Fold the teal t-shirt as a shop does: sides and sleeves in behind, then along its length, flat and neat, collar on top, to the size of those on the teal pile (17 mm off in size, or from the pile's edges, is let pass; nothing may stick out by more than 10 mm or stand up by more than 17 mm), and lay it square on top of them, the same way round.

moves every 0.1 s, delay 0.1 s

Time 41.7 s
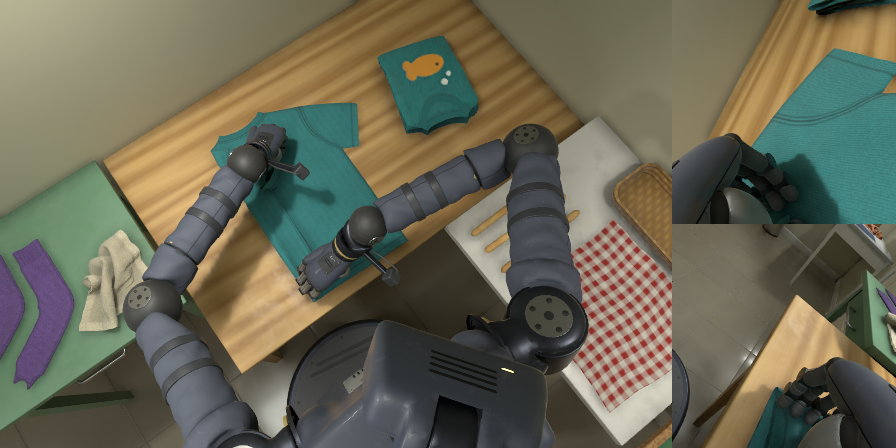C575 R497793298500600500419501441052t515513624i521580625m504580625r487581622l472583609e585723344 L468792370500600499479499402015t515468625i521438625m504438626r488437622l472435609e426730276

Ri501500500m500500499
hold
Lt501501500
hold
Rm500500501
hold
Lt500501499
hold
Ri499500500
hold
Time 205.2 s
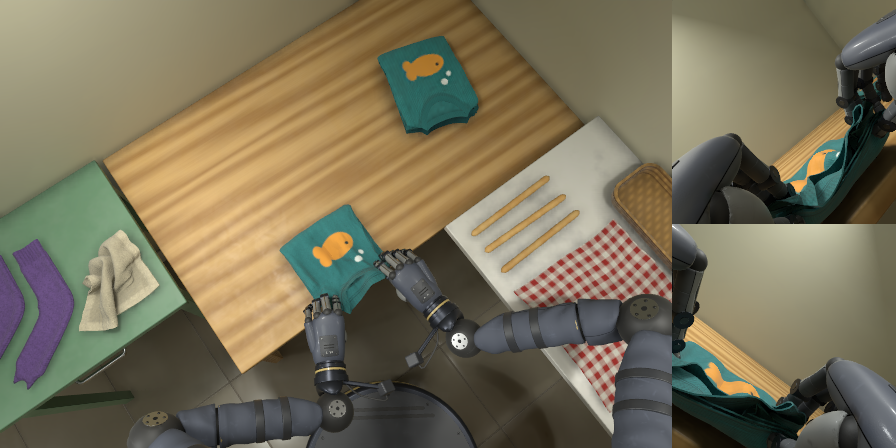C575 R527786304456574551453433557003t516541623i522560626m504559625r488553622l472555609e628725270 L500786286495574567509567426002t516464625i522447626m503448627r488453622l472451609e427747223

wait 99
R500498501499500500500 L500498501500500499500
R499496502 L499495502
R497492504499500499500e497491504 L497492504
R495489506e495488506 L495488506499500500500
R494484509499500499500 L494484509498500499500
R493481511498500499500 L493480511
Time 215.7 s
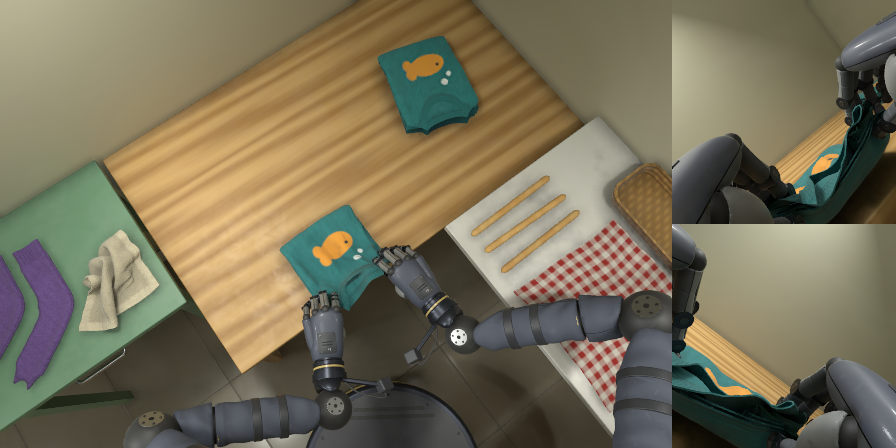C575 R526783306457575550452434558003t516541623i522560626m504559625r488553622l472555609e627721272 L499783287495575566509566426002t516464625i522447626m503448627r488453622l472451609e425745223

R491476514498500499500 L491476513498500499500
R489473517498500498500e491475508 L489473515498500499500
R487471520498500498500e488471509 L487470519498500498500
R485470521498500498500e487471508 L486469521498500498500
R485470522498500499500e488474506 L485469522498500498500
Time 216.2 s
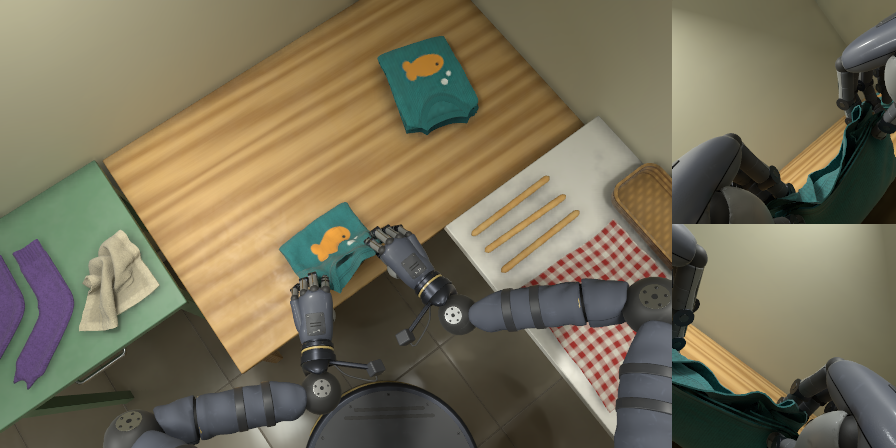C575 R520771314459578548450437560003t516541623i522560626m504559625r488553622l472555609e623710275 L493770295497577563511563423002t516464625i522447626m503448627r488453622l472451609e420736225

R485469522498500499500e485471506 L485469522498500499500
R487470520498501498500 L486469521498500499500e491476502
R489469518498501498500 L488469520498500499500e492478502
R495466520 L493467522499501499500e496480506
R503466522499502500500 L500467524499502499500
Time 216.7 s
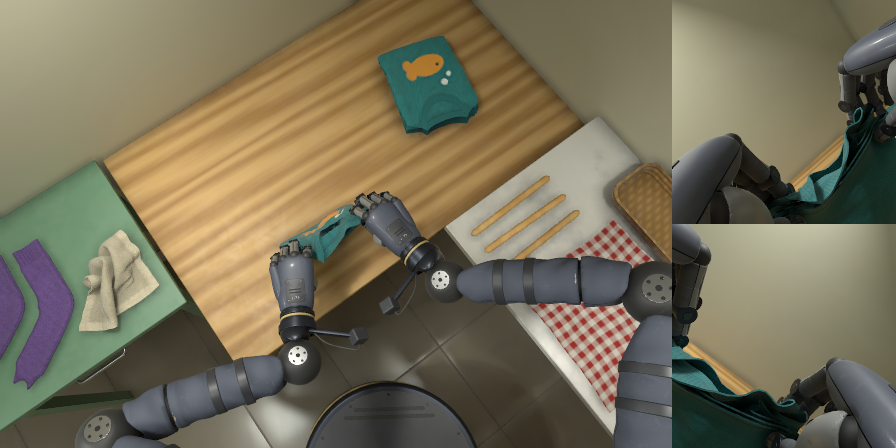C575 R513755325462581545449441563003t516541623i522560626m504559625r488553622l472555609e616694278 L486754307499580560513560421002t516465625i522447626m503448627r488453622l472451609e415724226

R511469524499502500500 L508468526499502500500
R517475523499502499500 L515474525499502500500
R523483521500503500500 L521482522500503500500
R526490518500504500500 L523489519500503500500
R529494516500503500500e517494494 L527494519500503500500
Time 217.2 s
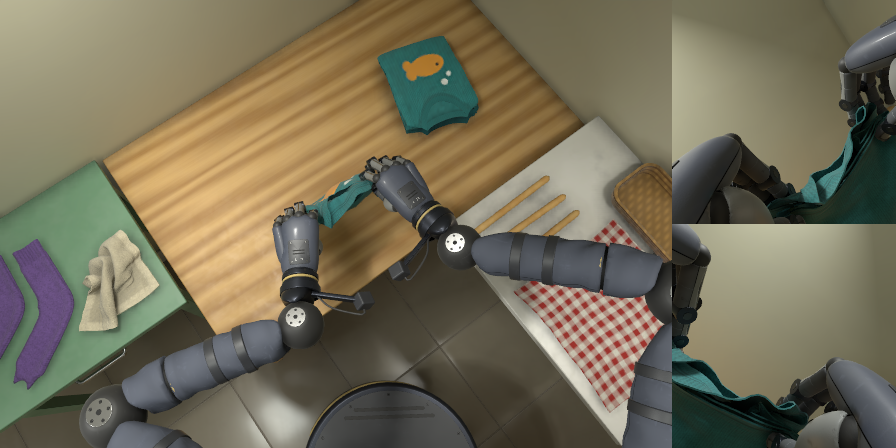C575 R519740337464582545451442565003t516541623i522560626m504559625r488553622l472555609e619683276 L491739320503581559510558419002t516465625i522447626m503448627r488453622l472451609e419720236

R531494517500503500500e518493493 L530494521500503500500
R534495519500504500500e519497493 L533495522500504500500
R536497520500504500500e519500493 L534496523501504500500
R538497520500503500500e520500492 L535497524501503500500e528500527
R538497519500503500500 L535497524500503500500
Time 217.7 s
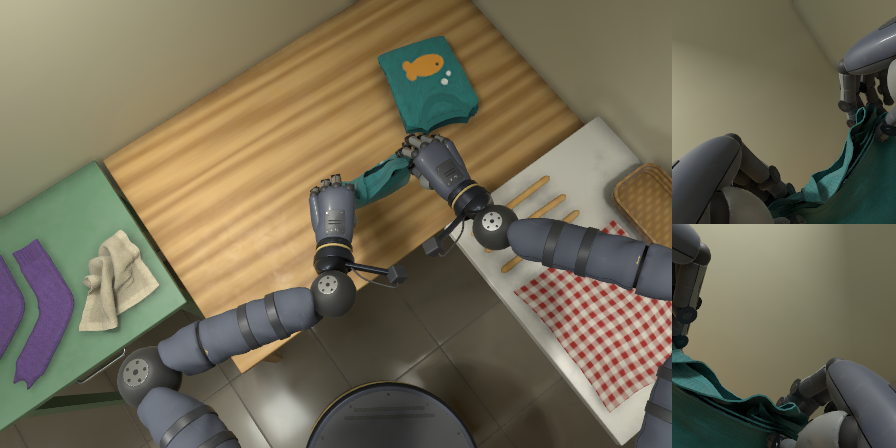C575 R536738347467582547456442569003t516541623i522560626m504559625r488553622l472555609e629682272 L507736331506581558505558419002t516465625i522447626m503448627r488453622l472451609e431722250

R537498519500504500500 L535497523500504500500
R535499519500504500500 L534499522500504500500
R534499518500503500500 L533499522500503499500
R534500517500503500500 L532500521501503499500e529498517
R534500517500504500500 L533500521501504500500
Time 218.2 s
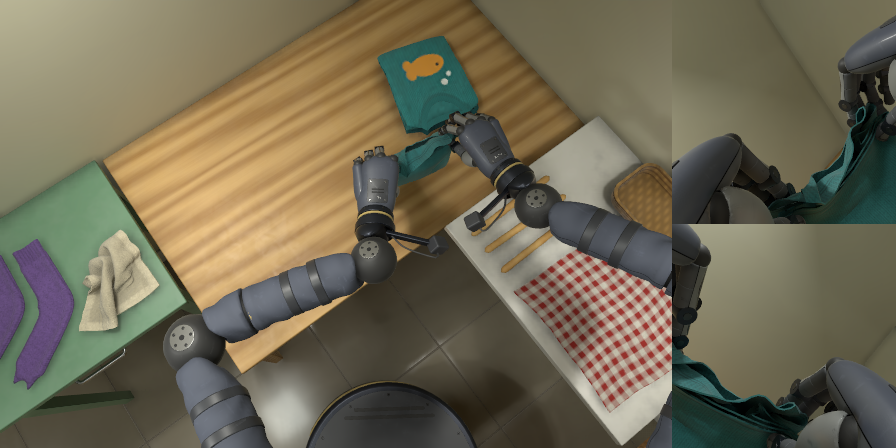C575 R556737357470582549460442571003t516541623i522560626m504559625r488553622l472555609e638683268 L526736344510581557500558418002t517465625i522447626m503448627r488453622l472451609e448722262

R534500517500504500500 L532499521500504500500
R533500516500504500500 L531499519500504500500
R530500515500503499500 L529499518501503500500
R526499513500503499500 L525500516501503500500e525496509
R523499511500503500500 L521499513e521494507
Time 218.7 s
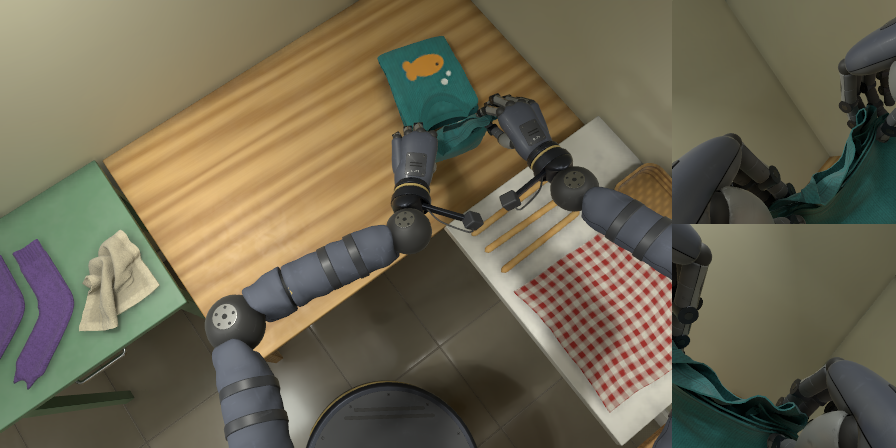C575 R574737366473582551464443574003t515541623i522560626m504559625r488553622l472555609e643685266 L543736355514581557494558419002t517465625i522447626m503448627r488453622l472451609e463721270

R518499509 L517499510500502500500
R514499507501501500500 L513500508
R509500504500501500500 L508500506500501500500
R505500502500501500500 L505499503
R502499501 L502499501
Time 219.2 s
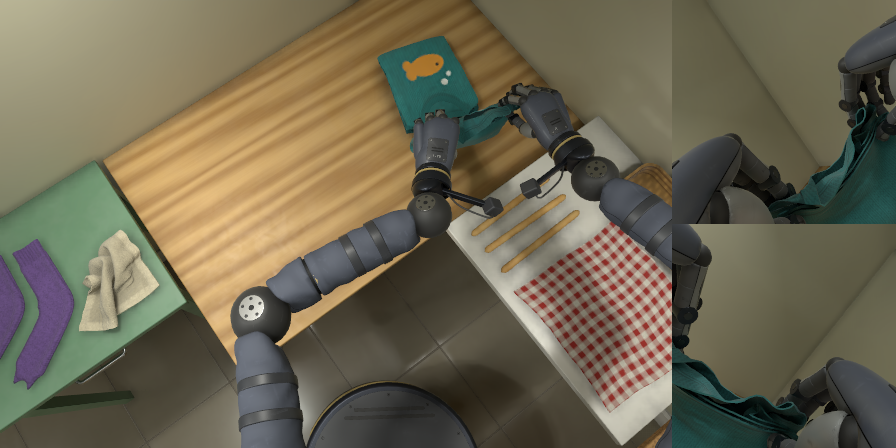C575 R583737371475582552467443575003t515541623i522560626m504559625r488553622l472555609e645687265 L552736360515581557492558419002t517465625i522447626m503448627r488453622l472451609e472719272

hold
hold
hold
hold
hold
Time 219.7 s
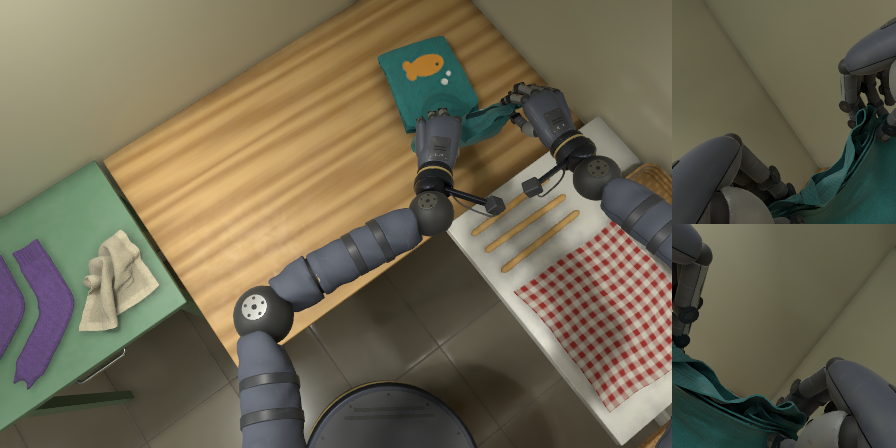C575 R584737371475582552467442575003t515541623i522560626m504559625r488553622l472555609e645687265 L553736360515581557492558419002t517465625i522447626m503448627r488453622l472451609e473719272

hold
hold
hold
hold
hold
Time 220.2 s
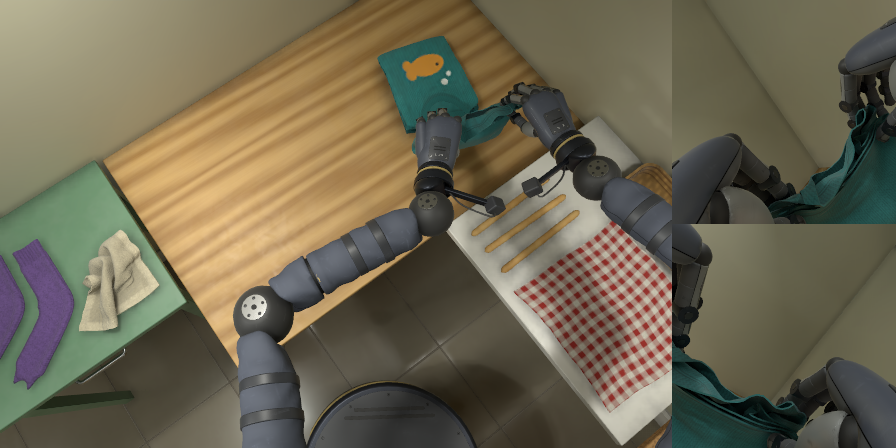C575 R584737371475582552467442575003t515541623i522560626m504559625r488553622l472555609e645687265 L553736360516581557492558419002t517465625i522447626m503448627r488453622l472451609e473719272

hold
hold
hold
hold
B502500506
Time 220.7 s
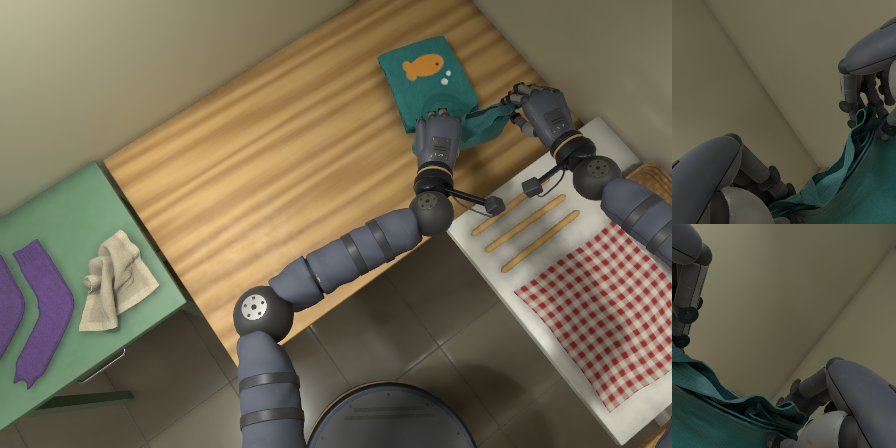C575 R584737371475582552467442575003t515541623i522560626m504559625r488553622l472555609e645687265 L553736360515581557492558419002t517465625i522447626m503448627r488453622l472451609e473719272

B505500521
R498500500 L498500500 B510500541
B513501555
R494501502 L495502502 B515501561
L496501501 B514501557
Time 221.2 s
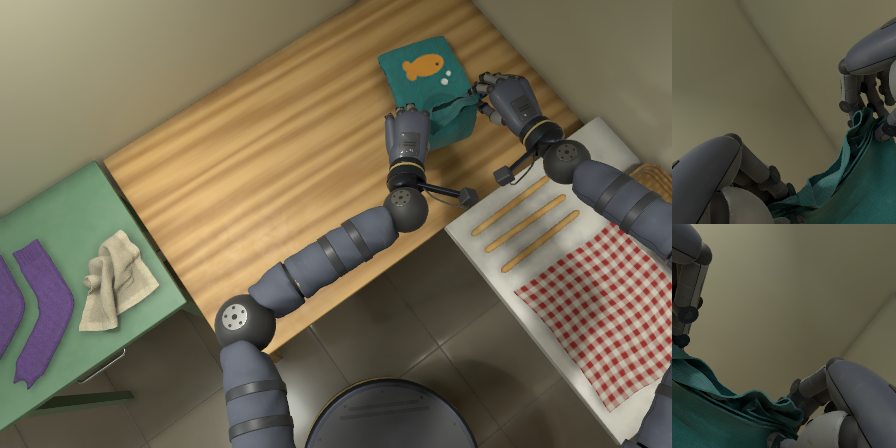C575 R564737377469582549460442571003t516541623i522560626m504559625r488553622l472555609e636687278 L534735364509581558500558419002t517465625i522447626m503448627r488453622l472451609e463719268

B512501546
R504498498 L503498498t501473489 B508500529
B505500511
R505499499 L505499499 B510500501
B523500499
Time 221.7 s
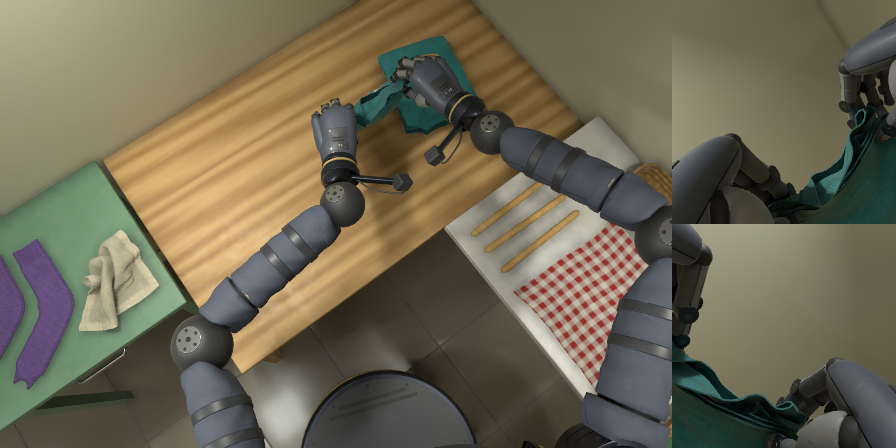C575 R533737384463582544450443565003t516541623i522560626m504559625r488553622l472555609e619687296 L505736366502581559512558419002t516465625i522447626m503448627r488453622l472451609e450719261

B537500499
B548500500
L497504505 B555500500
B556500500
B552500500
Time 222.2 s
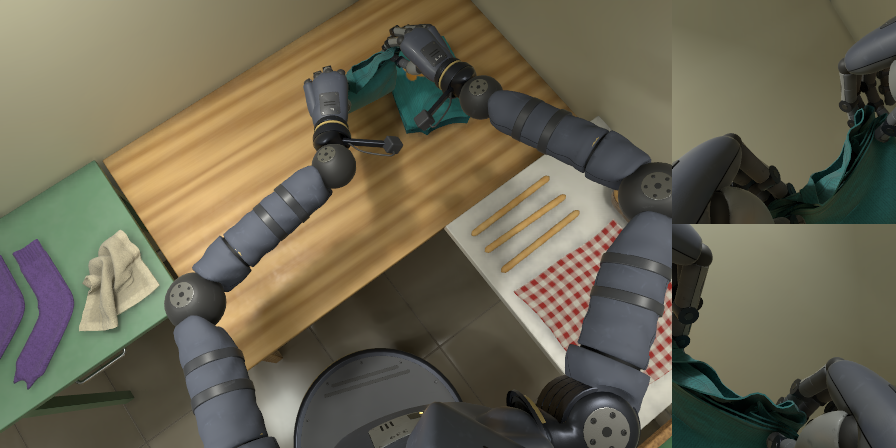C575 R528737403463582544450442565003t516541623i522560626m504559625r488553622l472555609e614687315 L501736386501581559512558419002t516465625i522447626m503448627r488453622l472451609e445719281

B544500500
B532500500
B517500500
B506500495
B505500482
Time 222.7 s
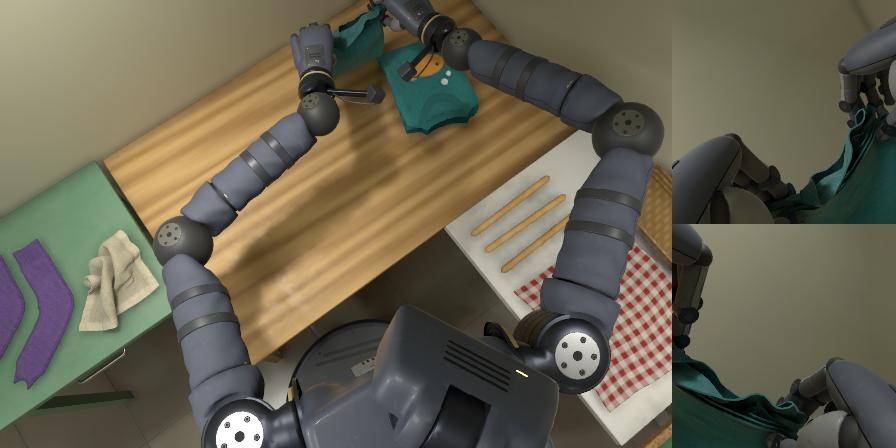C575 R522738424463582544450443565003t516541623i522560626m504559625r488553622l472555609e609687335 L495737406501581558512558419002t516465625i522447626m503448627r488453622l472451609e439719300

R503496496 B509500463
L503500501 B513499447
R503504505 B515499440
R503502502 L503502503 B515499443
B512499453
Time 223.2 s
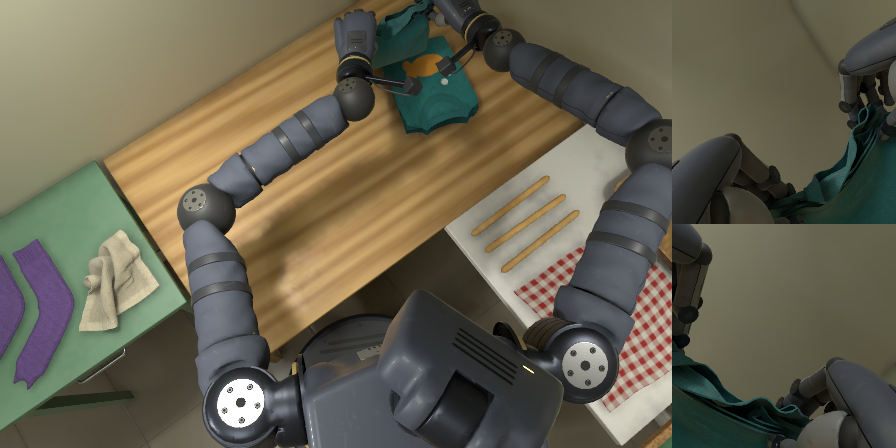C575 R555737428471582549461443572003t516541623i522560626m504559625r488553622l472555609e626687325 L524736415511581557498558418002t517465625i522447626m503448627r488453622l472451609e454719323

B508500468
R496498498 L496498497
R495500500 L495499500
hold
hold
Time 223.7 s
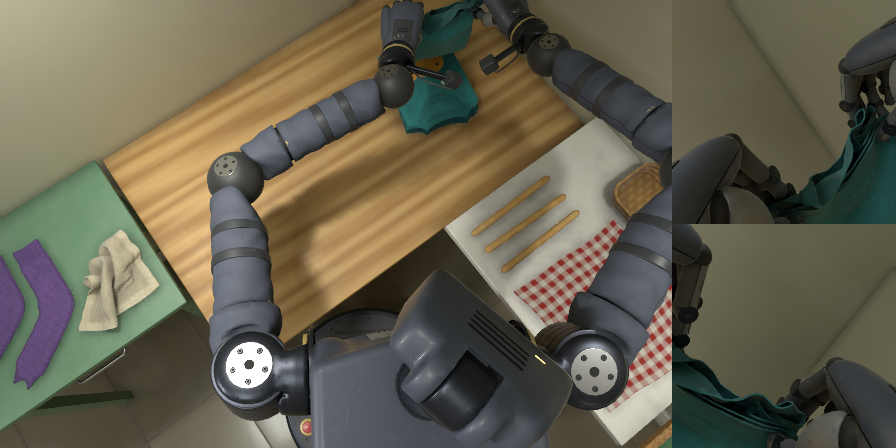C575 R569737428474582552467442575003t515541623i522560626m504559625r488553622l472555609e631687322 L538736417515581557492558419002t517465625i522447626m503448627r488453622l472451609e459719329

hold
hold
hold
hold
hold
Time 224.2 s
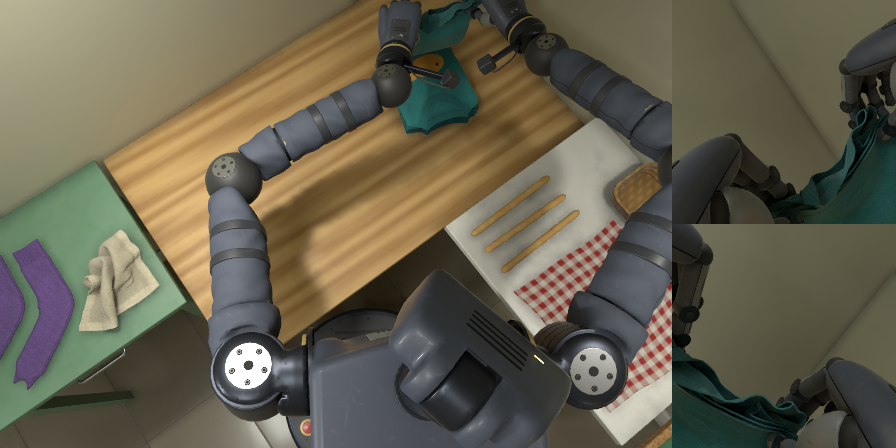C575 R568737428474582552467442575003t515541623i522560626m504559625r488553622l472555609e631687322 L537736417515581557492558419002t517465625i522447626m503448627r488453622l472451609e458719329

hold
hold
hold
hold
hold
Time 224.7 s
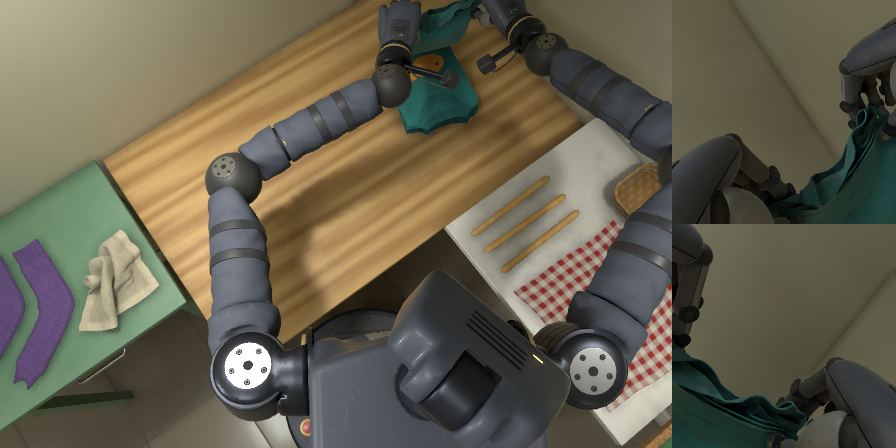C575 R568737428474582552467442575003t515541623i522560626m504559625r488553622l472555609e631687322 L537736417515581557492558419002t517465625i522447626m503448627r488453622l472451609e458719329

hold
hold
R500500501 L500500501
R499500502 L499500502
R498500505 L498500505
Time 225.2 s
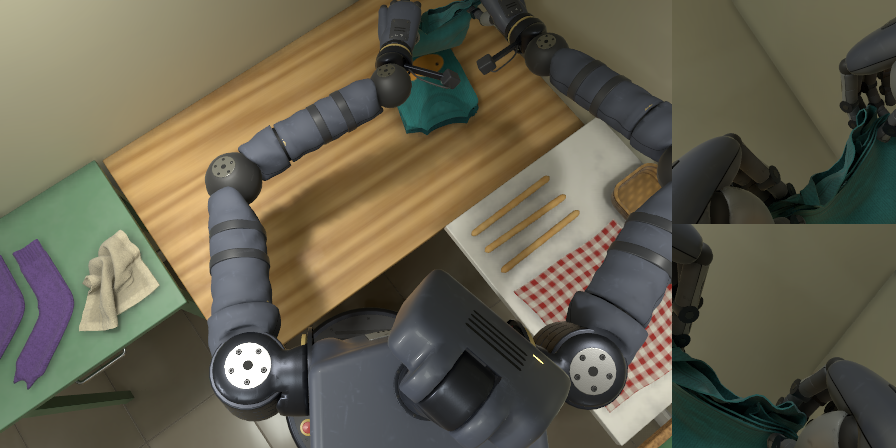C575 R568737428475582552467442575003t515541623i522560626m504559625r488553622l472555609e631687322 L537736417515581557492558419002t517465625i522447626m503448627r488453622l472451609e458719329

R498500507 L497500507
R497501509 L497501510
R496502511500501500500 L497502511
R496504513 L496503513500501500500
R496505514 L495505514
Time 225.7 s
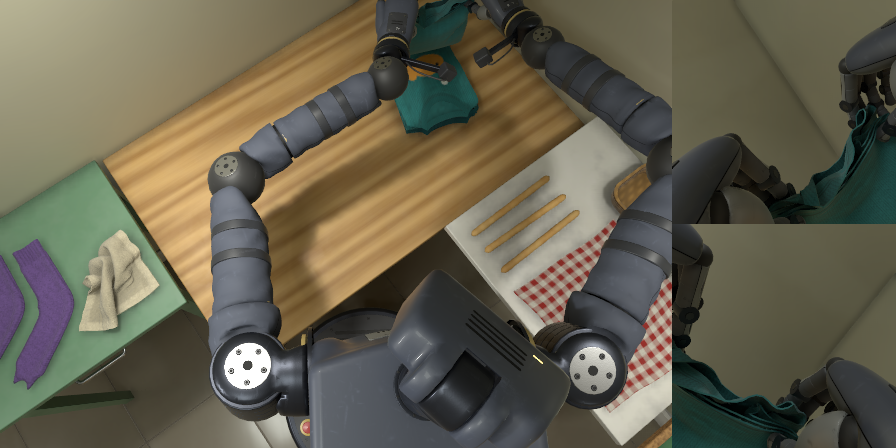C575 R567738432475582552467442575003t515541623i522560626m504559625r488553622l472555609e627688324 L536736422515581557492558419002t517465625i522447626m503448627r488453622l472451609e460719329

R496507514 L495507514
R495509514 L496509513
R496512512500501500500 L496512512
R497515509 L496515510
R499516503 L498517504
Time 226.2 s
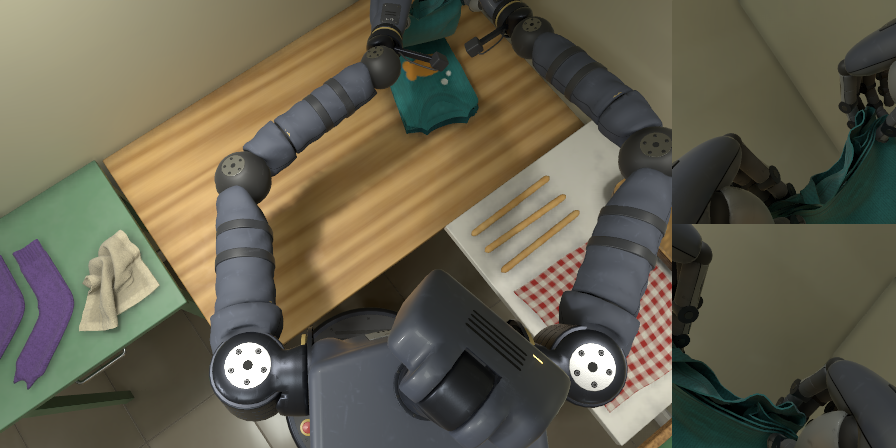C575 R565742440475582552468443575003t515541623i522560626m504559625r488553622l472555609e620694329 L534741429516581556491558419002t517465625i522447626m503448627r488453622l472451609e463719329

R501517497 L501517497e500507498
R503515492 L503516492
R504515489 L504514489
R504513488 L504514487
R505514487 L504514487
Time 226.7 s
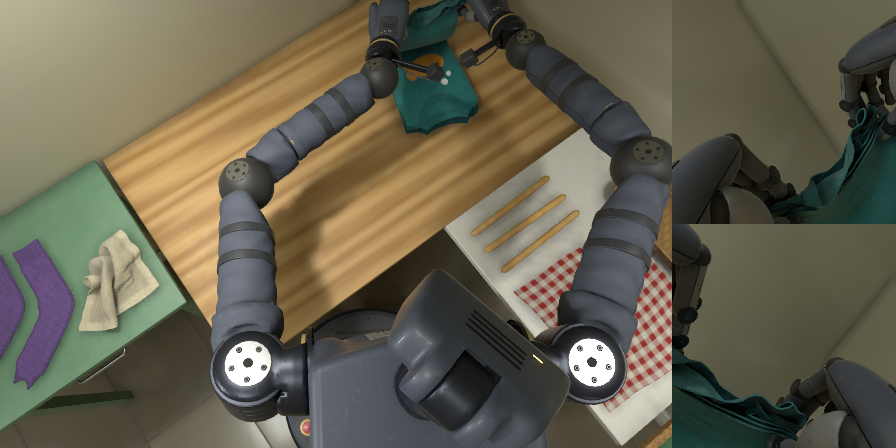C575 R565751438475582552468443575003t515541623i522560626m504559625r488553622l472555609e622702328 L534750428516581556491558419002t517465625i522447626m503448627r488453622l472451609e463724328

R504513486 L504514487
R505513487 L505513487
R504513487 L505513486
R504514487 L504513487
R505513487 L504514487
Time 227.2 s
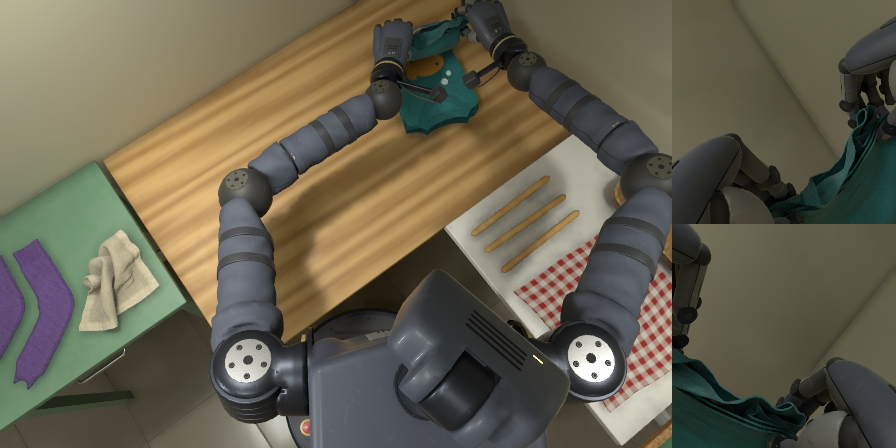C575 R568759430475582552468442575003t515541623i522560626m504559625r488553622l472555609e630710323 L537757420516581557491558419002t517465625i522447626m503448627r488453622l472451609e461731325

R505513487 L505514487e498507496
R505514487 L505513487
R504514487 L504512487
R504514487 L504514487
R504513488 L504514487
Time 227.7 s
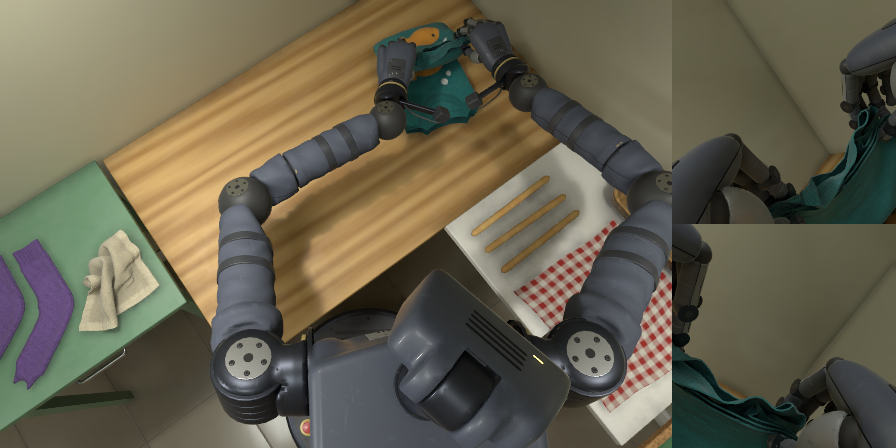C575 R571766423475582552468442575003t515541623i522560626m504559625r488553622l472555609e635716318 L539765413516581557491558419002t517465625i522447626m503448627r488453622l472451609e461736322

R505513488 L505514487
R504514487e507509491 L505514487
R504514487 L505513488
R504513488 L504513488
R504513488 L504513488
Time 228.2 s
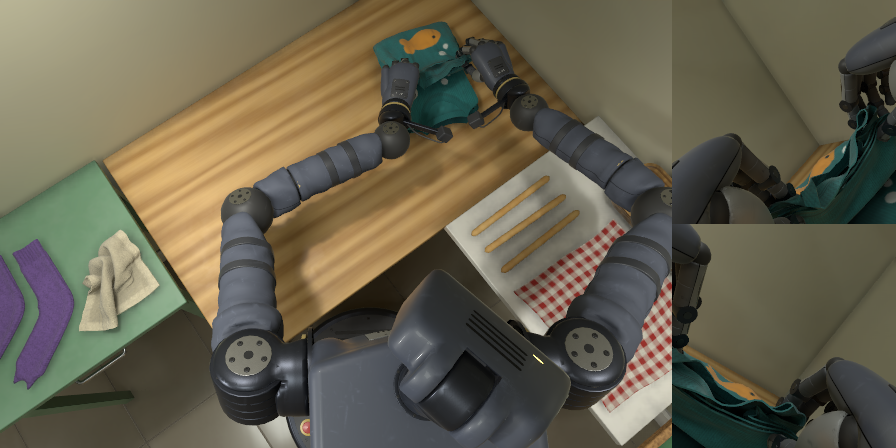C575 R573773417475582552468442575003t515541623i522560626m504559625r488553622l472555609e638721314 L542772407516581557491558419002t517465625i522447626m503448627r488453622l472451609e461740320

R504512488 L504512488
R504510490 L504510490
R503509492 L503509491e499503498
R502507493 L502507493
R502505495 L501505495
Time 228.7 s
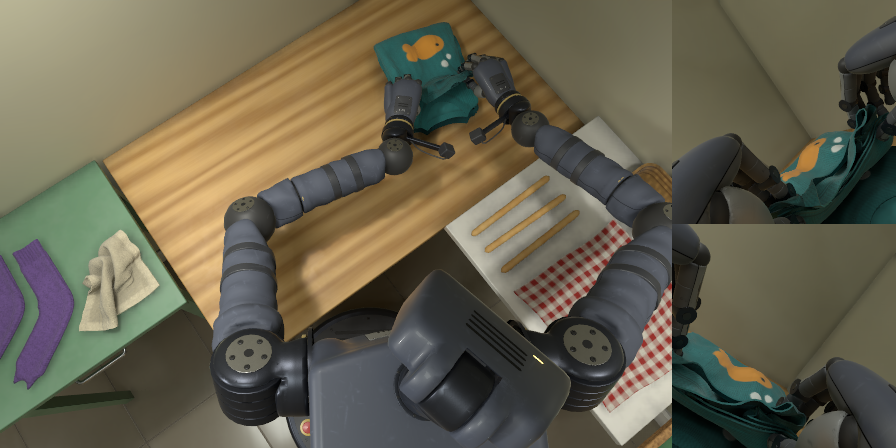C575 R575779412475582552468442575003t515541623i522560626m504559625r488553622l472555609e640726309 L544778401516581557491558419002t517465625i522447626m503448627r488453622l472451609e462745318

R501504497 L501504496
R500503497 L501502498
hold
hold
R500500500
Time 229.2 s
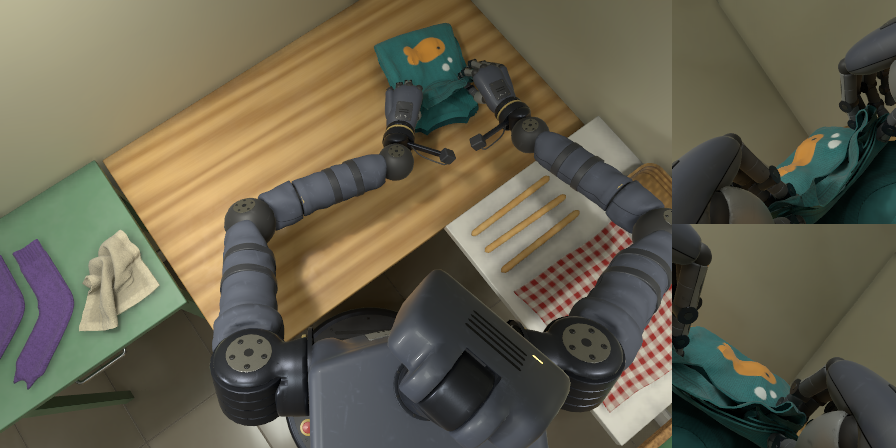C575 R575781410475582552468442575003t515541623i522560626m504559625r488553622l472555609e641728308 L544779400516581557491558419002t517465625i522447626m503448627r488453622l472451609e462745317

hold
L500500499
R500500499
R501501498 L500501498
R501503497 L501502497
R501504496 L502504495
R502504494 L502505494
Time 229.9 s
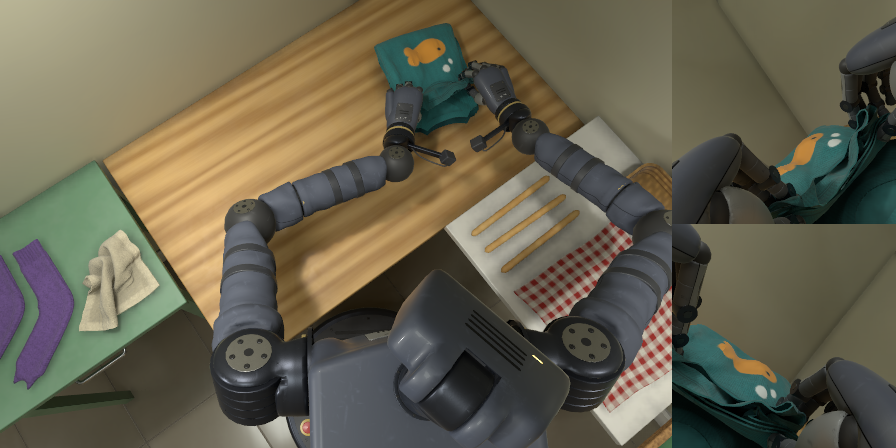C575 R576782409475582552468443575004t515541623i522560626m504559625r488553622l472555609e641729307 L545780399516581557491558419002t517465625i522447626m503448627r488453622l472451609e462746317

R502504494 L502505494
R502504493i498487495 L502504493
R502505493 L503504493
R503504494i499487495 L502504494
R502503495 L502503494
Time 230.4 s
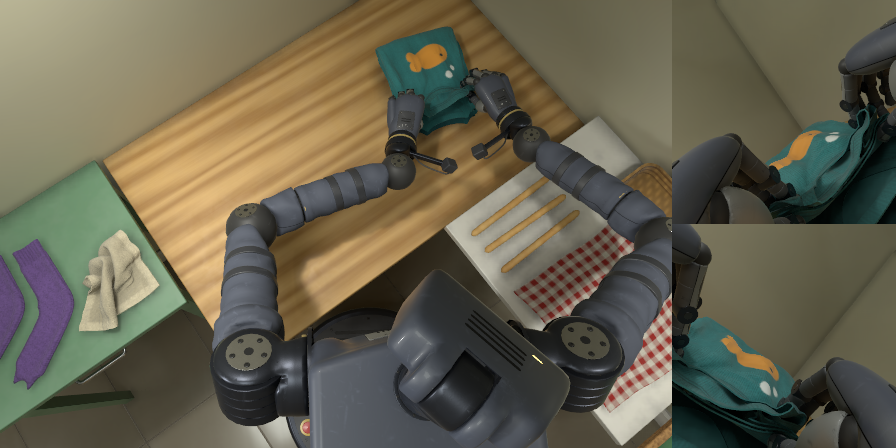C575 R577784406475582552468442575004t515541623i520560626m504559625r488553622l472555609e643730304 L546782396516581557491558419002t517465625i522447626m503448627r488453622l472451609e462748315

R501502496 L501503495
R501502497 L501502497
hold
hold
hold
hold
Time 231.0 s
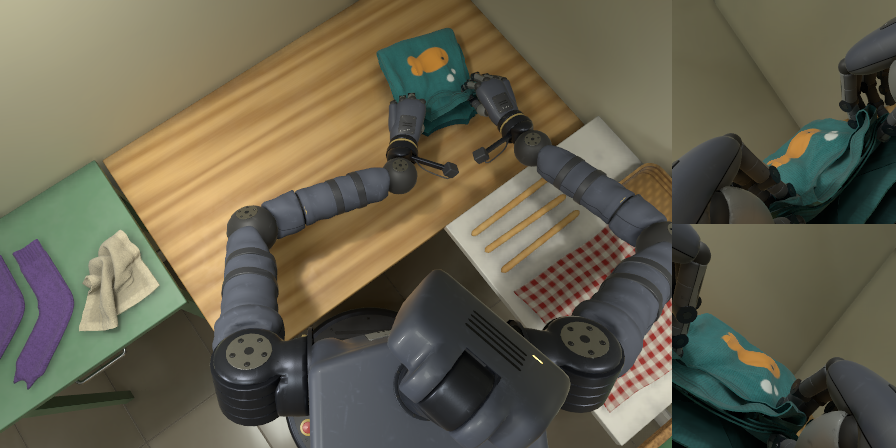C575 R577785404475582552468442575004t515541623i521560626m504559625r488553622l472555609e644731303 L546783394516581557491558419002t517465625i522447626m503448627r488453622l472451609e462749315

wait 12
R500500499 L500500499
R500500498 L500501498
R501501498
R501501498 L501501498
hold
hold
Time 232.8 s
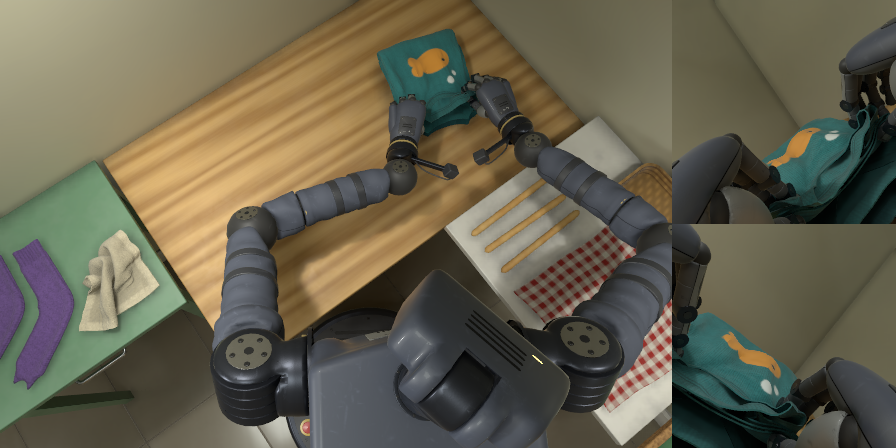C575 R578785404475582552468442575004t515541623i521560626m504559625r488553622l472555609e644731302 L546784393516581557491558419002t517465625i522447626m503448627r488453622l472451609e462749314

hold
R499499501t502518493 Lt501474490
R499498503t501511496i499491497m500496498r500502500l500502500 L500499500t500480492i498512495m502506496r500498500l500498500
R498497504t500498500i499499499m500501500r500507500l500507500 L500499501t499495497i499498499m501495498r500492500l499491501
R498497503t500492501i500502500m500503500r500508500l500507500 L500498502t498497499m501496499l500493500
R499497502t500487501i500506500m500507500r500508500l500508500 Lt498506500i499487500m500489499r500486501l500487500
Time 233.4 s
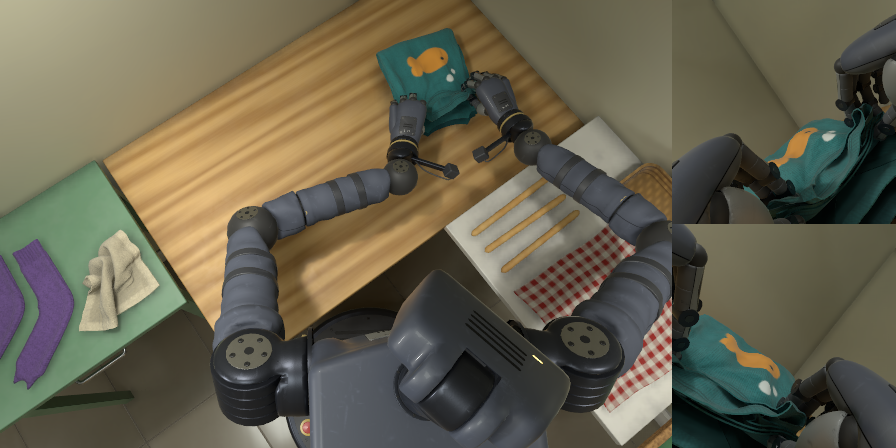C575 R577784405475582552468442575006t515539623i521560625m504560625r488557622l472559609e643731303 L547784393516581557491558419005t516465624i522444626m504445626r488448621l471446610e463749314

Rt500490501i500504500m500504500 L500498500t499503500i499494498m500494499r500493500l500495499
R500498499t500491501i500506500m500506500r500507500l500508500 Lt499511499i499488498m500488499r500492499l501489500
R501499498t500496500m500503500l500505500 L499499498t500503499i500499499m500497500r500497500l501496500
R502499496t500497500i500504500m500504500r500505500l500505500 L499499496t500506500i500495501m500494501r500492500l501491500
R502499494r500503500 L499499493
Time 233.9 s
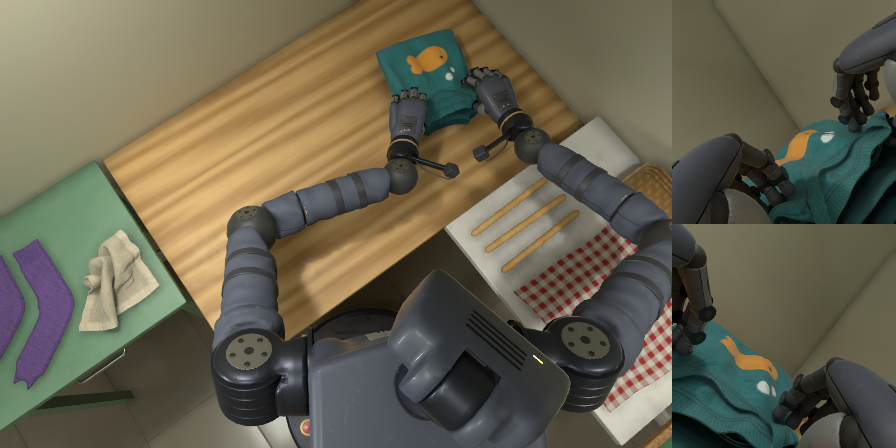C575 R577783405475582552468443575027t515526624i521567625m504567625r488568622l472569609e644730303 L546783393516581556491558419024t515472624i521434625m504433625r488436622l472433610e462749315

R503499492 L499499491
R504500490 L499500489i500499500m500499500e494500498
R505500489 L499500488
R505499488 L498499487
R505498488 L498498487
